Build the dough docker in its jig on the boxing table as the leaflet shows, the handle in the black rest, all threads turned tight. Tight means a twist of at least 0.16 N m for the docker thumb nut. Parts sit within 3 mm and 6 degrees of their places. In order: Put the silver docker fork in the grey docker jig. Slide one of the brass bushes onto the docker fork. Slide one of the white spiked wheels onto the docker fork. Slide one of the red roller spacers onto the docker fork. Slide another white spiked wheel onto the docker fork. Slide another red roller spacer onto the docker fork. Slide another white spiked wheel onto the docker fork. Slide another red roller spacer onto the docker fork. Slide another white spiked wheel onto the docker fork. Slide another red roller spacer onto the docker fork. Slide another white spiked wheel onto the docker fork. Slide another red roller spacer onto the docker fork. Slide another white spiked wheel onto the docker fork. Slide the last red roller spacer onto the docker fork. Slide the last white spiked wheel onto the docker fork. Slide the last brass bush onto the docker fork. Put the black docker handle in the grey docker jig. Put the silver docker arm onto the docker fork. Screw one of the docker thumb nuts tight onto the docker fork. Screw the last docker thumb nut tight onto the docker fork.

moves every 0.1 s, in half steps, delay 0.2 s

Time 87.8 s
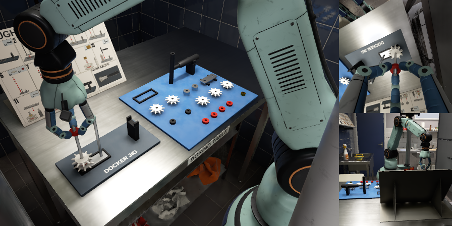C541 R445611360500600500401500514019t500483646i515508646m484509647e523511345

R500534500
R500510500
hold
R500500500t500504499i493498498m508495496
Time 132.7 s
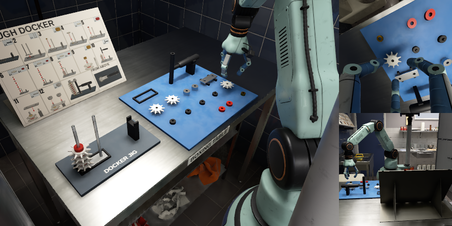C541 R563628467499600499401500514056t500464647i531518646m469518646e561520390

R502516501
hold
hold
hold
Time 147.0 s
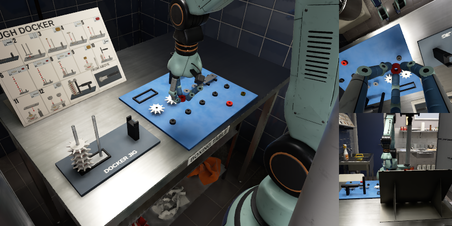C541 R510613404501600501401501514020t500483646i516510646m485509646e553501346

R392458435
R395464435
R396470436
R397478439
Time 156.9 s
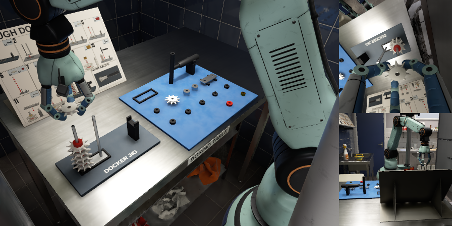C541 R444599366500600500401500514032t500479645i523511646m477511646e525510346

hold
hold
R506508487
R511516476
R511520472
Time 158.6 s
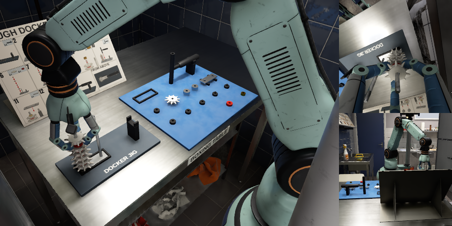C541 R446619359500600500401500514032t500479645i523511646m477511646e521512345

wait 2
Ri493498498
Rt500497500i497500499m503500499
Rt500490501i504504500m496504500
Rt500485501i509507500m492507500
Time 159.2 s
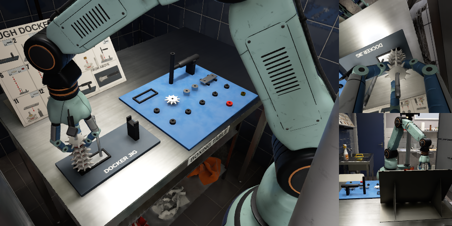C541 R446619360500600500401500514032t500479645i523511646m477511646e521513345

Rt500488501i509507500m491507500
hold
Rm497502500
Ri500501500
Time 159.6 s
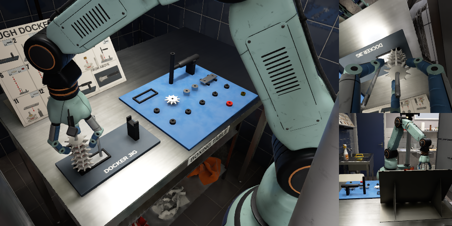C541 R446619360500600500401500514055t500464647i531517647m469518646e521513345

R500498500
R500480500
R500456500
R500420500
R507396504
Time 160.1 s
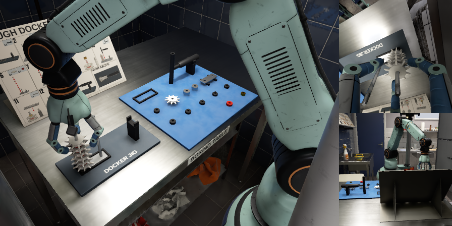C541 R446617360500600500401500514058t500463647i532519647m468519646e521512345

R542416527
R580450554
R602480570
R609498575
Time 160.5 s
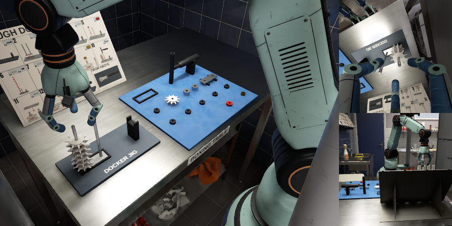C541 R450599362500600500401500514058t500463647i532519647m468519646e530507344

R611510576
R609518575
R609526575
R609532575
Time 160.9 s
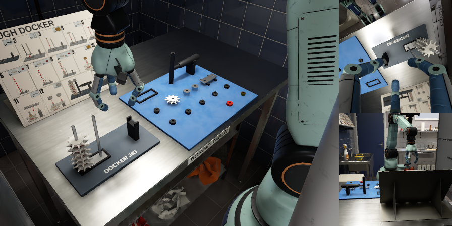C541 R472597378499600500401499514058t500463647i532519647m468519646e546502344

R609536575
R607538574
R606538572
R607540574
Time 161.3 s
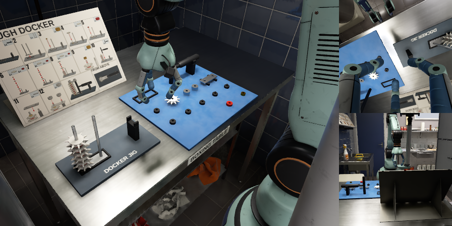C541 R496604394499600499401499514058t500463647i532519647m468519646e554500342

R607538574
R607538574
R607538574
R607538574
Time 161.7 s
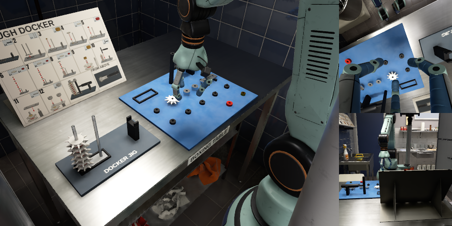C541 R519612410499600499401499514058t500463647i532519647m468519646e554500346

R609540575
R608540576
R602546570
R587552561
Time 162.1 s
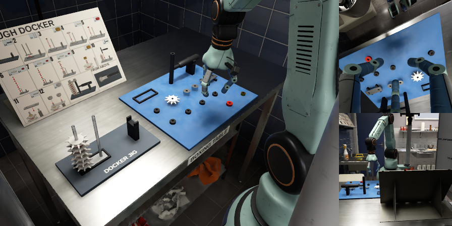C541 R542620426499600499401499514058t500463647i532519647m468519646e555503358

R556550538
R524542518
R507528504
R502516501
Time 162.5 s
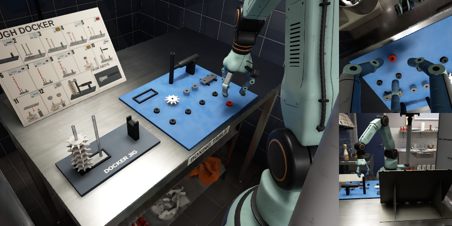C541 R560630438499600500401499514058t500463647i532519647m468519646e559509373

hold
hold
hold
R502512501t500506500i495497500m505497500
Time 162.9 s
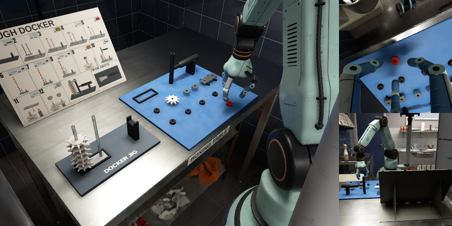C541 R561634439500600500401500514058t500463647i532519647m468519646e559510376

R502524501t500512500i490494500m510494500
R502534501t500508500i491494500m510494500
R500538500t500506500i496497500m504498500
R501536498t500501500
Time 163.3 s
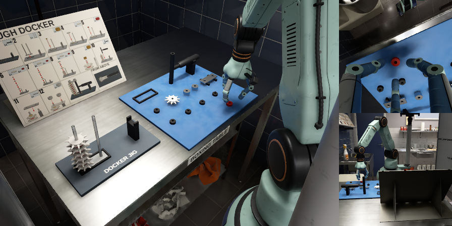C541 R561636439500600500401500514047t500469647i528516647m472516646e559511377

R500526500t500505498i495497498m504498498
R500514500t500501500i499499500m502499500
Rt500503499i497498499m503498499
Rt500503499i496498499m503498499
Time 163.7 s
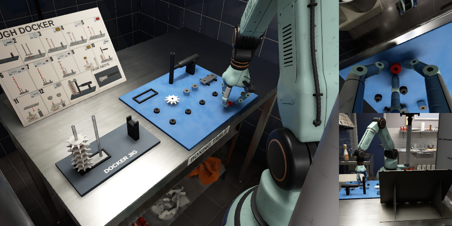C541 R561644439500600500401500514035t500475646i522513646m477513646e559514382

Rt500504499
hold
Rm502499500
Ri498499500
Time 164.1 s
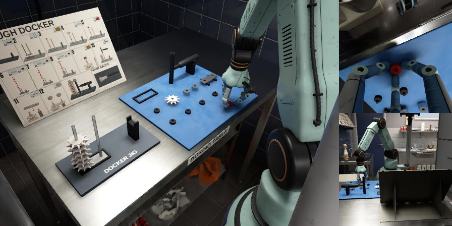C541 R561644439500600500401500514027t500478645i518511645m481511645e559515382

Rt500503500
hold
Ri498499500m501499500
R497502501t500504499i498499499m502499499
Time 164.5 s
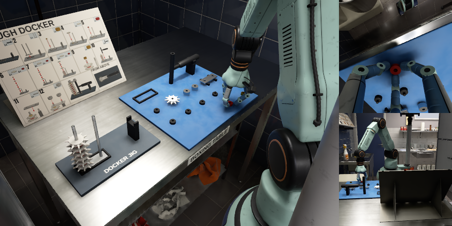C541 R561644439500600500401500514025t500478646i517510645m482510645e559515382

hold
hold
Ri499499500m502499500
hold
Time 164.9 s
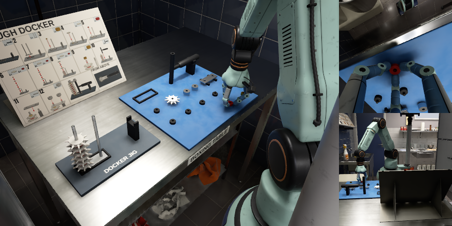C541 R561644439500600500401500514022t500480646i515509644m483510644e559515382

hold
Rt500503499i498499499
hold
hold
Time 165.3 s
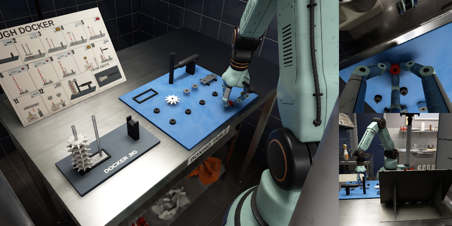C541 R561644439500600500401500514021t500480646i516509645m484509645e559515382

hold
R500498500
R500482500
R495462497
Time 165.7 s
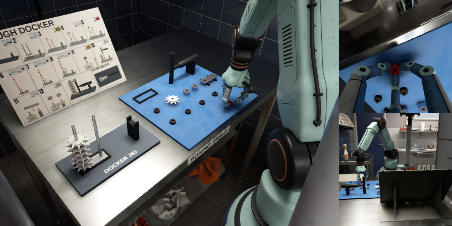C541 R561644439500600500401500514021t500481645i515509645m484509645e559515382

R475436484m502498499
R452420467
R422430448t500502500
R397448434
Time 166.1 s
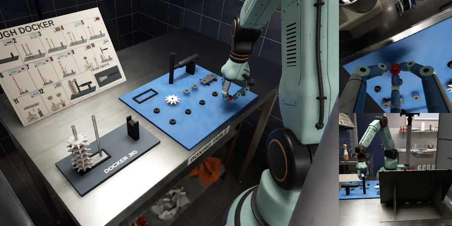C541 R557633437500600501401500514021t500481645i515509645m483509645e558511376

R387456428
R387458428t500503499m503498499
R387458428
R387458428
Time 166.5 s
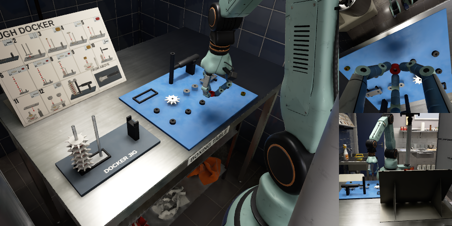C541 R536621422500600501401500514021t500481646i515509645m483509645e554504359

R386458427i498498500
R387458428
R387456428
R387456428
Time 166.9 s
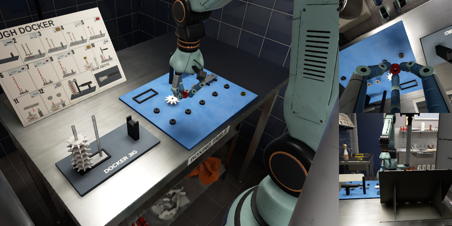C541 R511612406501600501401501514021t500481646i515509645m484509645e553501347

R384460428
R386464429
R386468429
R391474430
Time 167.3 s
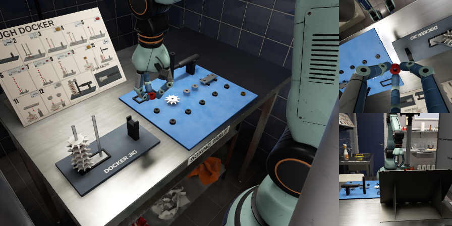C541 R487603391501600501401501514021t500481646i515509646m484509645e551501344

R394484432
R398492437
R401496439
R406500442
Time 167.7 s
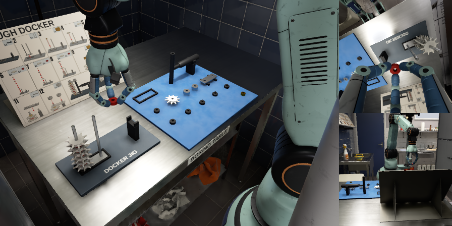C541 R464598376501600501401501514021t500481646i515509646m484509645e541503345

R429502455
R453502470i497499499m503499499
R473500483
R487500494
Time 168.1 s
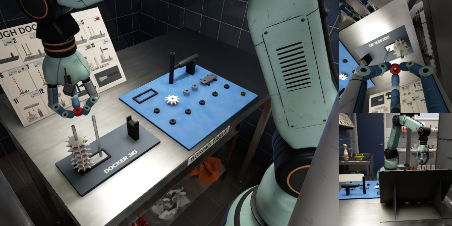C541 R447598364501600500401501514021t500481646i515509646m484509645e528508345

R494500498
hold
hold
hold
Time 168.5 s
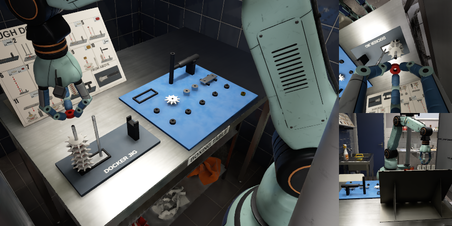C541 R444597363500600500401500514021t500482646i515509646m484510645e526510345

R503506492
R507512485
R506514483
R505514484
R504512491
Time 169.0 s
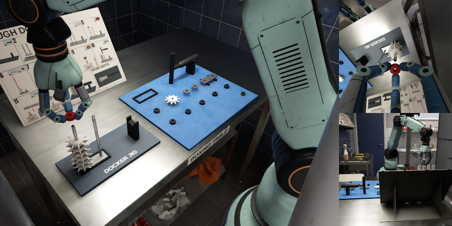C541 R445599361500600500401500514021t500482646i515509646m484510645e526509344

R501512498
R499512502
R498514503
R499524502
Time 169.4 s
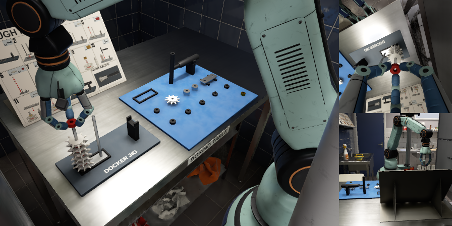C541 R445602359500600500401500514021t500482646i515509646m484510645e526509344

R500536500
R500548500
R500552500i497498498m503497498
R500536500
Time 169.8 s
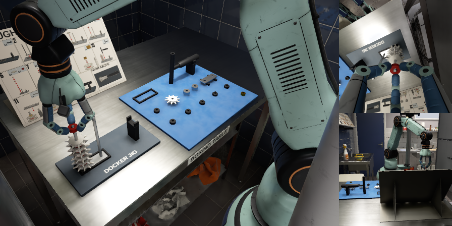C541 R445607359500600500401500514021t500482646i515509646m484510645e524510344

hold
Rm503498499
hold
Rt500502499i498499499m502499499
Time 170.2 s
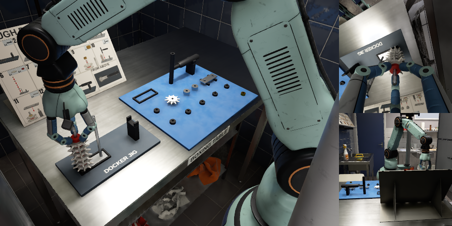C541 R445614359500600500401500514020t500481646i515509645m484509645e522512345

R500498500t500501500i499500500m501499500
R500494500t500499500i501501500m499500500
R500476500t500497500i503501500m497501500
R502456501t500495500i505502500m496503500
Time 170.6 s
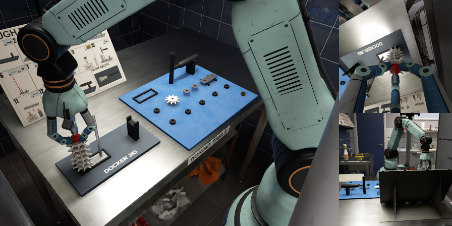C541 R445614359500600500401500514021t500481646i515509645m483509645e522512345

R511428512t500485500i514507501m487508500
R525412528t500486500i513507501m489507501
R549438560
R573480590i505503501m496502501
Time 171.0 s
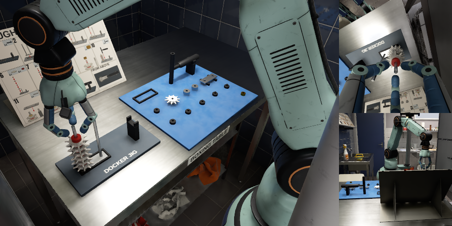C541 R446605360500600500401500514034t500474646i521512645m478513646e526509344

R584506606
R584514606
R583524603
R582536602
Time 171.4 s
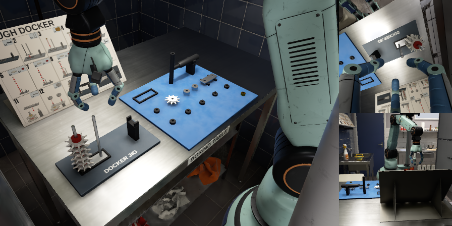C541 R460597378499600500401499514054t500464646i531518647m470517647e537505347

R581546600
R581552600
R578554597
R579556598
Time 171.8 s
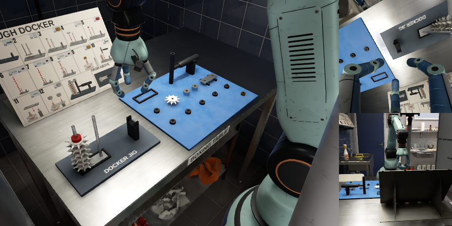C541 R478604400499600499401499514055t500464646i531518647m469518647e541505352

R578556600
R578558600
R574562592
R565566580
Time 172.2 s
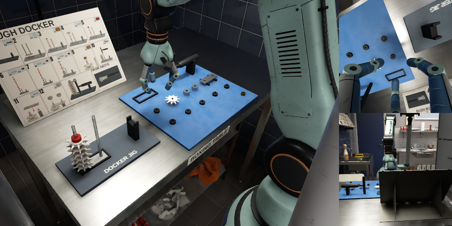C541 R495616422499600499401499514055t500464646i531518647m469518647e541508362

R539558551
R515544521
R504528505
R502516501
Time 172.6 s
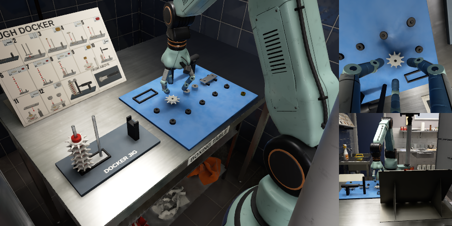C541 R508629438499600499401499514055t500464646i531518647m469518647e540515375

hold
R500502500
hold
hold
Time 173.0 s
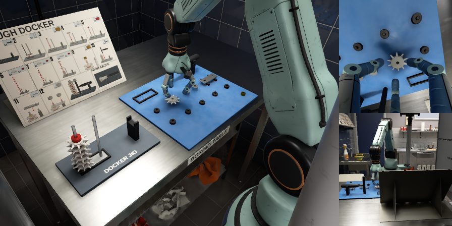C541 R508633439500600500401500514055t500464646i531518647m469518647e539516377

R500512500
R500524500
R498536499
R498542499
R500536500
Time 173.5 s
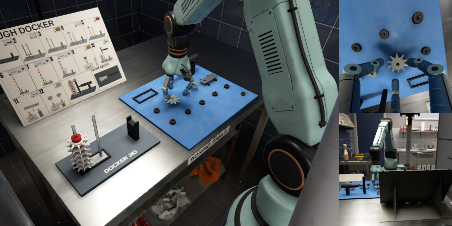C541 R508635439500600500401500514055t500464646i531518647m469518647e539517378

R501526498
R501514498
hold
hold
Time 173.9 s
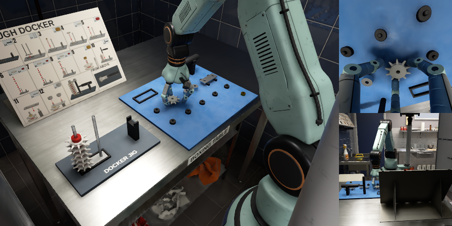C541 R508643439500600500401500514055t500464646i531518647m469518647e537520381

Rt500505501i494497500m505497500
Rt500511501i489493500m511494500
Rt500511500i489493500m511494500
Rt500512500i489493500m511494500
Rt500501499i496498498m503499498
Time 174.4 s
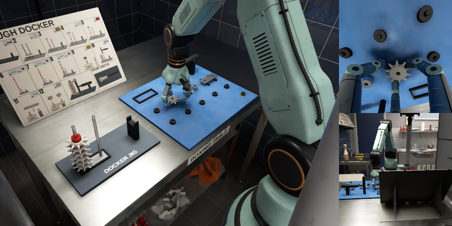C541 R508643438500600500401500514045t500470647i527516647m473515647e537520381

Rt500500498i494497496m505498496
R502500501
R500484500
R497464498
